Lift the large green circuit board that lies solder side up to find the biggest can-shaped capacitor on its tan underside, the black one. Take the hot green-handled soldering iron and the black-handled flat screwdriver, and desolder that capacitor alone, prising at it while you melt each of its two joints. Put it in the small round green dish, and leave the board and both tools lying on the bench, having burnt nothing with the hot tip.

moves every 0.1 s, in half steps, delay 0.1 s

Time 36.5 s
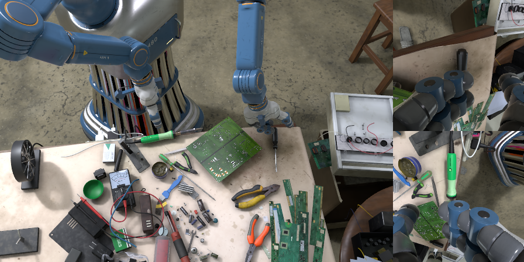C562 R473764410521596482481522596029t500437616i515488603m485490607e409661392 L561783404540590483592460500034t500564616i513507606m483509608e533696481

R533480475480512487500e519504497
R526482481483510488500e514502498
R516488488489506491500e510500498
R507492494496502494500
hold
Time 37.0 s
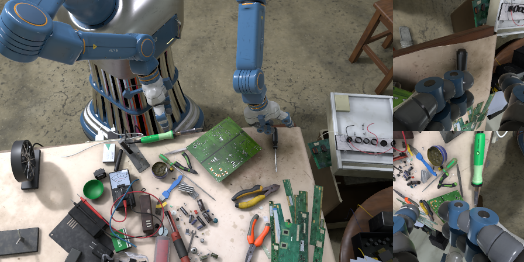C562 R480759404529589465492539592029t500437616i515488603m485490607e414661392 L561783404540590483592460500034t500564616i513507606m483509608e533696481

R499500502
hold
hold
L501498503496494505500t500496500i501483509m501485507
L500496504490486509500t500490500i502470512m501469510
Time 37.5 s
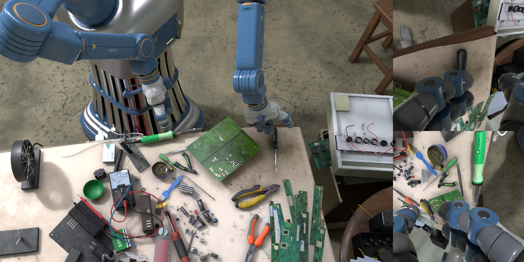C562 R480759404529589465493539592029t500437616i515488603m485490607e414661392 L561783404539590483592460501034t500564616i513507606m483508608e533696481

L502494505486480511500t500488500
L502494505484478512500t500488500
L503494508481476513500t500489500i501490502
L501494507480476515500t500488500e523496532
L501494507480476515500t500488500
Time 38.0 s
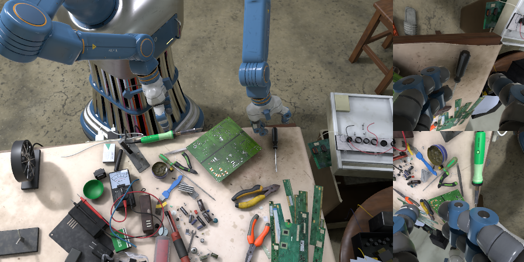C562 R480759404529589465493538592029t500437616i515488603m485490607e414661392 L561782406533592477593474525047t500549616i515479617m484480617e537694486

L502494505480474515500t500488500
L504492506480474515500t500488500
L503494508480476515500t500487500
L501494507480476515500t500487500
L501494507480474515500t500498499i500502499m501501499e519502530
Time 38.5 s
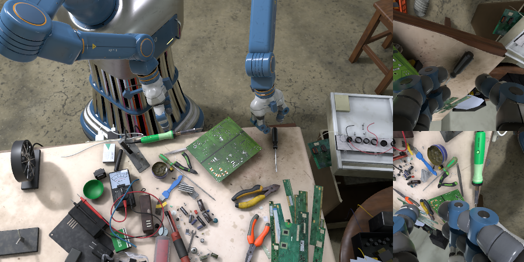C562 R480759405529589465493538592029t500437616i515488603m485490607e414661392 L562780408526590466586494551031t500531616i515477617m484478618e542694493

L501494507479474517500t500498500i500500499m501499500
L501494507479476517500t500496500i500499500
L503494508480476515500i500499500m500499500
L503494508480474515500
L502492505480474515500
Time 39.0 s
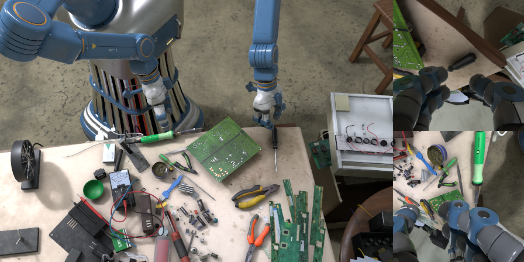C562 R480759405529589465493538592029t500437616i515488603m485490607e414661392 L563779410522586454570519569025t500525616i515478617m485478617e547694501

L502494505480476515500
L503496508480476515500e513520534
L501494507482474516500
L501496507482474516500
L501496507481476518500
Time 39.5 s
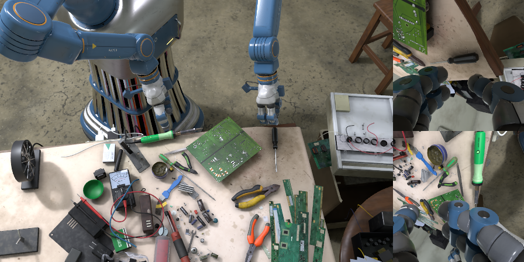C562 R480759405529589465493538592029t500437616i515488603m485490607e414661392 L563777411522580444547542578024t500524616i515477617m485478617e550697510

L501498507482478521500
L503500508482478521500
L503500508483478523500
L501502507485480524500
L502502505485480524500
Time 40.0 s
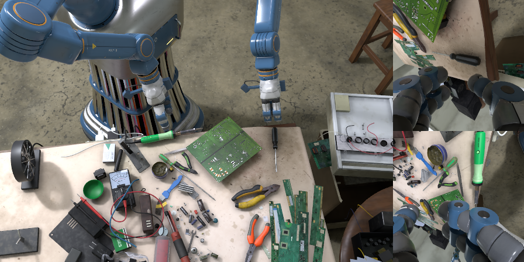C562 R480759405529589465493538592029t500437616i515488603m485490607e414661392 L564777413519574436518561577024t500524616i515477617m485478617e552705519

L502504505486482527500
L501504507485484528500
L503506508485482528500
L503506508487482529500
L503506508487484529500
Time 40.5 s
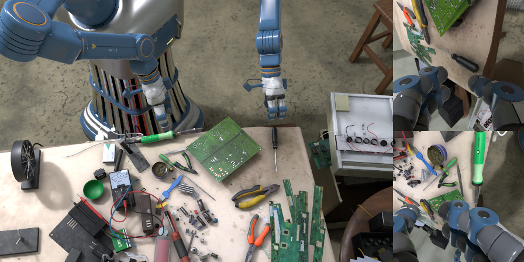C562 R480759405529589465493538592029t500437616i515488603m485490607e414661392 L565778415512569429487572568024t500524616i515477617m485478617e552712525

L501508507487484529500e495526522
L502508505486486527500e494528519
L504506506486484527500e495524517
R500500500 L501506507487484529500
L501506507487484529500
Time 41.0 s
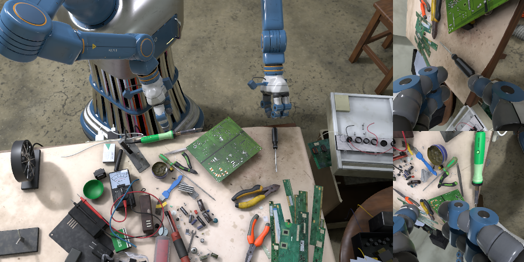C562 R480759404529589465493538592029t500437616i515488603m485490607e414661392 L566781417505562422457572554024t500524616i515477617m485478617e551718530

L501508507487484529500
L503506508485484528500
L503506508486484527500
L501506507487484529500
L500506504487486529500
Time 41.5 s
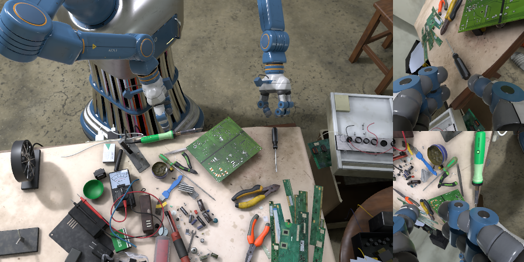C562 R480759404529589465493538592029t500437616i515488603m485490607e414661392 L566783419502552415431562537024t500524616i515477617m485478617e549726535

L501506507486486527500
L503508508486484527500
L501506507488484527500
L500504504489486526500
L500504504491490520500
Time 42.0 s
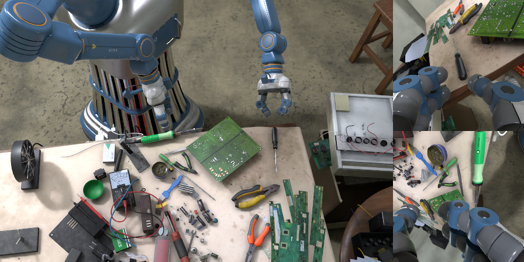C562 R480759404529589465493538592029t500437616i515488603m485490607e414661392 L567785421502542409412544518024t500524616i515477617m485478617e543738540

L500504504494492515500e489516504
hold
L500500500
hold
hold
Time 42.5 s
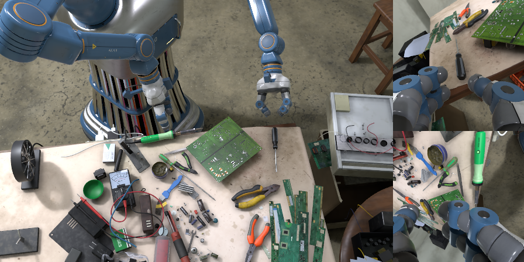C562 R480759404529589465493538592029t500437616i515488603m485490607e414661392 L567785421503538408408536512024t500524616i515477617m485478617e540742541

R494518504 L499502487t500504499i500497500m500496500
R488542508 L499506473e498502471
R480562511 L498510464t500503500e499502462
R476572514498502499500 L501512463500502500500e496504459
R476576515 L501510463e493504456
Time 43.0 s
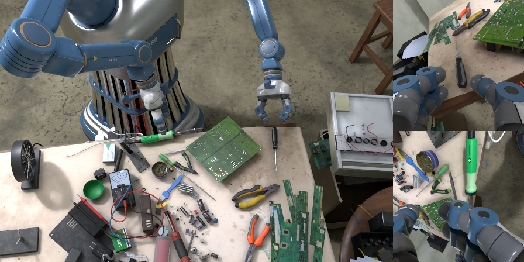C562 R477770406529589465493539592029t500437616i515488603m485490607e414670389 L567787415502538408408536513030t500527616i515475617m485474617e540742535

R476576514 L498508464e493502457
R480564511499500502500 L499510469e495500463
R486550507 L498510475e494502469
R494542504 L501508483e494502478
R497538501 L500508489e495502482
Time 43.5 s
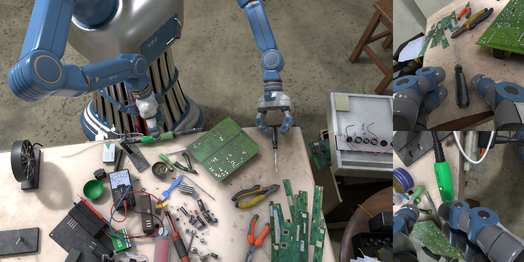C562 R472788409529589464493539592029t500437616i515488603m485490607e413691386 L567790406501538408408536514031t500527616i515475617m485474617e538743524

R498532499 L498508490e496502485
R499528497 L500508491e495502487
R500522496 L500508491e496502485
R499516493 L499508493e495502487
R500508496 Le499500493
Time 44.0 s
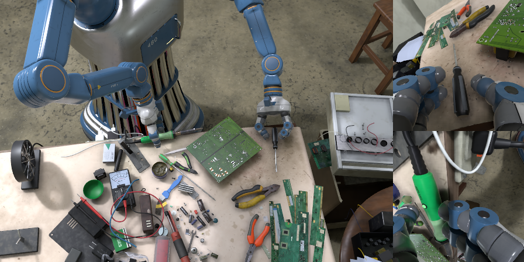C562 R472796408529589464493539592029t500437616i515488603m485490607e413699386 L567792404502538408408536513031t500527616i515475617m485474617e536744520

L500502500
Lt500501500
R500500500
Lt500497500i500502500m500502500
L500504500t500496500i500504500m500505500
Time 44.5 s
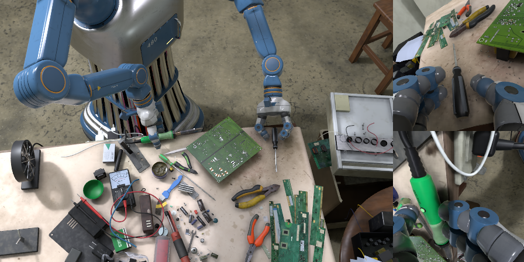C562 R472797408529589464493539592029t500437616i515488603m485490607e413700386 L567792403501538408408536513030t500527616i515475617m485474617e536743519

Lt500495500
Lt500495500i500504500m500505500
Lt500495500i500504500m500505500
Lt500495500i500504500m500505500
Lt500495500i500505500m500505500
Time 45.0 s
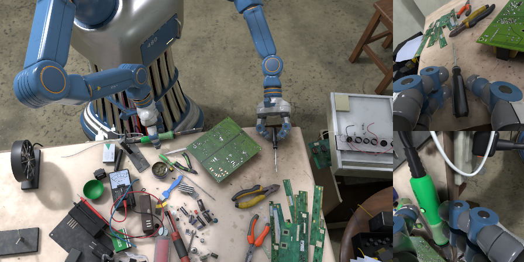C562 R472797408529589464493539592029t500437616i515488603m485490607e413700386 L567793403501538408408536513018t500520616i515479617m485480617e536744519

Lt500495500i500505500m500505500
Li500505500m500506500
Lt500501500i500505500m500500499
Li500506503m500500499
Li500506502
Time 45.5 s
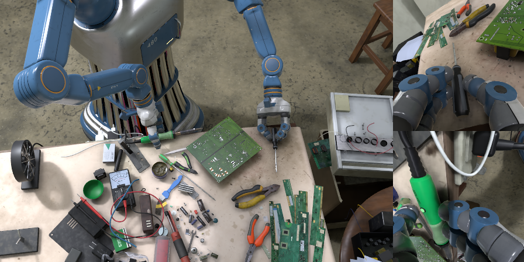C562 R472797408529589464493539592029t500437616i515488603m485490607e413700386 L567793403502538408408536513011t500518616i515485618m485482618e536744519

Li500508500
hold
Lt500497499i500503498m500503499
Lt500495498i500503498m500505498
Li500502498
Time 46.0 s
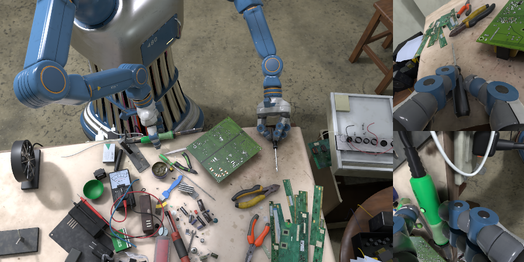C562 R472797408529589464493539592029t500437616i515488603m485490607e413700386 L567793403502538408408536513008t500517616i515492620m485482618e536744519

L500500500t500496498i500501499m500505498e503496497
Lt500495498m501506498e503494497
L500502500i500499500
Lm501507497
L502502501t500495498i500499501m501508497
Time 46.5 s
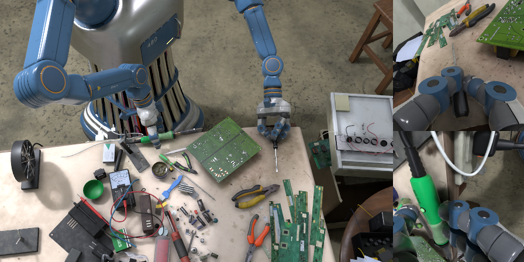C562 R472797408529589464493539592029t500437616i515488603m485490607e413700386 L567793403502538408408536513002t500515615i515498616m484482618e536743519

Lt500494498i500499501m501509496
Lt500494497i500499500m501510496
L500504500t500493496i500501499m501511495
Lt500492495i500502499
Lm501512494
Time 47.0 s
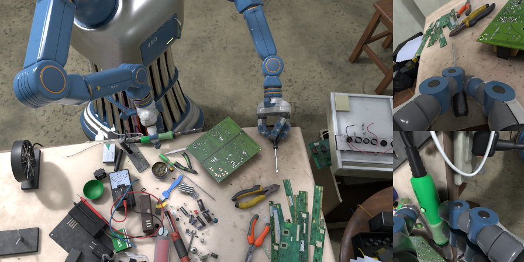C562 R472797408529589464493539592029t500437616i515488603m485490607e413700386 L567793403502538408408537513000t500514615i515500616m484482618e536743519

Rt500508500
Rt500522502 Lt500493496m501511494
Rt500521502
Rt500517502
Rt500517500i500499499
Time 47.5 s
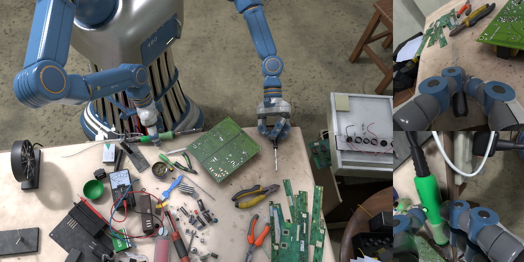C562 R472797408529589464493539592015t500451618i515489604m485491607e413700386 L567793403502538408408537513000t500514615i515500616m484482618e536743518

Rt500518500i500497498m500498498
Ri500495496m500497496 Lm501512494
Ri500493494m500495495
Ri500492491m500493492
Ri500491489m500492490
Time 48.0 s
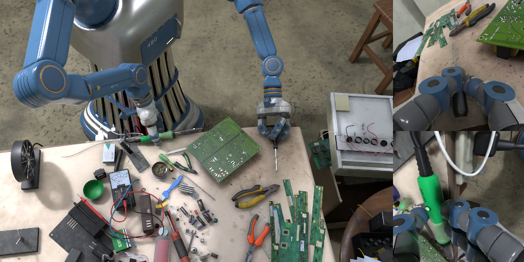C562 R472796408529589463494540591014t500454620i515489605m485492608e413700386 L567793403502538408408537513000t500514615i515500616m484482618e536743518

hold
hold
R497484501501498503500 L502484501
R496466500500496504500 L500468504500502500500
R498446499499496508500 L498468523500506500500t500492496i500502499m503514493
